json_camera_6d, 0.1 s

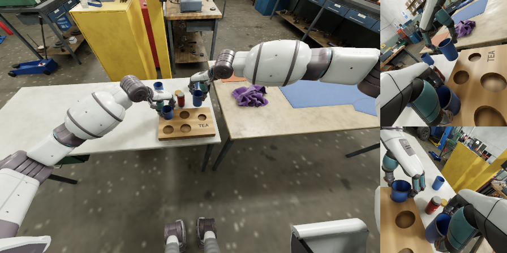R 46 -184 734, 0 55 84, -69 -61 40, 55, tips 20 18 153, 30 95 154, 5 91 155. L -135 -94 735, 0 55 84, -62 66 -44, 54, tips 21 -19 153, 30 -95 155, 6 -92 154. Base. Camera 1445, 0 -55 -84
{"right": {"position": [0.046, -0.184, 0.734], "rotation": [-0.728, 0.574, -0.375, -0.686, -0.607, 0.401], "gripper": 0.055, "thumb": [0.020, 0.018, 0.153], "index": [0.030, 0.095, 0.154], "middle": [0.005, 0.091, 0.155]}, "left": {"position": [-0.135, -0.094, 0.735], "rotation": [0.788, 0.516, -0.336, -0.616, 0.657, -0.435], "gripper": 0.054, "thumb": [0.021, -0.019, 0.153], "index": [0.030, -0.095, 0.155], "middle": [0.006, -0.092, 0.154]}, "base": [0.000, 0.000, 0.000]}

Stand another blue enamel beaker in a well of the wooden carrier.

{"right": {"position": [0.046, -0.185, 0.733], "rotation": [-0.728, 0.574, -0.375, -0.686, -0.607, 0.401], "gripper": 0.040, "thumb": [0.020, 0.031, 0.151], "index": [0.030, 0.087, 0.153], "middle": [0.006, 0.086, 0.154]}, "left": {"position": [-0.136, -0.093, 0.736], "rotation": [0.788, 0.516, -0.336, -0.616, 0.657, -0.435], "gripper": 0.040, "thumb": [0.021, -0.022, 0.153], "index": [0.030, -0.093, 0.155], "middle": [0.006, -0.090, 0.154]}, "base": [0.000, 0.000, 0.000]}
